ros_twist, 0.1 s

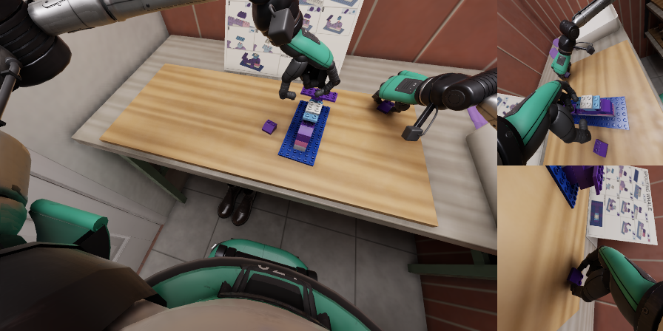R 639 -258 35, 50 -33 -80, 55 83 0, 17, tips 15 24 124, 15 69 125, 6 43 74, -10 40 66, -21 39 59. L 480 -8 145, -5 -2 -100, -34 94 0, 25, tips 17 -19 106, 17 -75 108, 6 -43 74, -10 -40 66, -21 -39 59. Base. Camera 141 19 420, 46 16 -87, 25 -97 -4

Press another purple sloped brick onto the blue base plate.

right_twist: {linear: {x: -0.020, y: 0.021, z: 0.067}, angular: {x: 0.02, y: 0.01, z: 0.42}}
right_gripper: {position: 0.000}
right_thumb: {thumb_x: 0.006, thumb_y: 0.072, thumb_z: -0.023}
right_index: {index_x: 0.011, index_y: -0.068, index_z: -0.026}
right_middle: {middle_x: 0.000, middle_y: 0.000, middle_z: -0.010}
right_ring: {ring_x: 0.000, ring_y: 0.000, ring_z: -0.010}
right_little: {little_x: 0.003, little_y: -0.007, little_z: -0.017}
left_twist: {linear: {x: 0.004, y: 0.033, z: -0.006}, angular: {x: -0.08, y: 0.10, z: 0.69}}
left_gripper: {position: 0.025}
left_thumb: {thumb_x: 0.000, thumb_y: 0.000, thumb_z: 0.000}
left_index: {index_x: 0.000, index_y: 0.000, index_z: 0.000}
left_middle: {middle_x: 0.000, middle_y: 0.000, middle_z: 0.000}
left_ring: {ring_x: 0.000, ring_y: 0.000, ring_z: 0.000}
left_little: {little_x: 0.000, little_y: 0.000, little_z: 0.000}
cmd_vel: {linear: {x: 0.000, y: 0.000}, angular: {z: 0.00}}
